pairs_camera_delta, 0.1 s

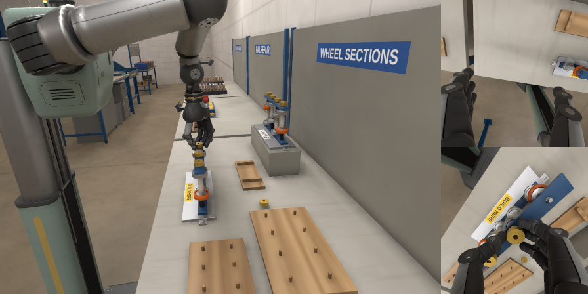R -76 -12 945, 6 93 35, 63 -31 72, 27, tips 0 -21 145, 23 15 145, 0 24 148, -23 15 145. L -117 -252 1233, 5 94 35, 17 34 -93, 126, tips 0 76 145, 23 -74 147, 0 -74 147, -23 -74 147. Base. Camera 488, -5 -94 -35

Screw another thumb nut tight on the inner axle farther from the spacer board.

R: position x=+0 y=-1 z=+0 rotation rx=-1.3 ry=-19.1 rz=-7.1 grip=+6 thumb thumb_x=+0 thumb_y=-5 thumb_z=+0 index index_x=+0 index_y=+6 index_z=+0 middle middle_x=+0 middle_y=+4 middle_z=-1 ring ring_x=+0 ring_y=+6 ring_z=+0 | L: position x=+0 y=+0 z=+0 | base forward=+0 left=+0 turn_left=+0.0
